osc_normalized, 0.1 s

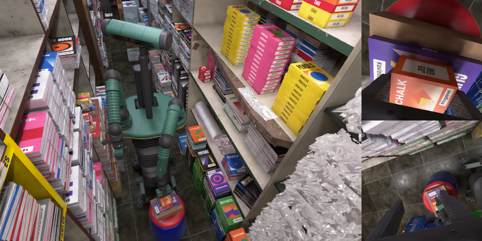R 418 -227 1010, 26 -2 -97, -96 5 -26, 69. L 495 19 517, 33 7 -94, -20 98 0, 90. Base. Camera 1204 -98 2130, -68 20 -71, 26 97 3

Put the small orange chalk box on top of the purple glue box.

[0.000, 0.000, 0.000, 0.000, 0.000, 0.000, -0.25, 0.003, -0.003, -0.007, 0.000, 0.000, 0.000, -1.00, 0.000, 0.000, 0.000]
